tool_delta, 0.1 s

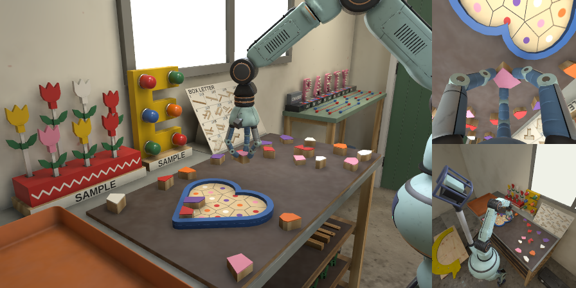R 82 351 992, 1 100 0, -69 0 72, 31, tips 0 -23 146, 21 12 146, -20 11 146. Base. Camera 481, 0 31 95, 100 2 0

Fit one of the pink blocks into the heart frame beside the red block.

R563482503500500469485t500504498i494497498m507496497 B500500500
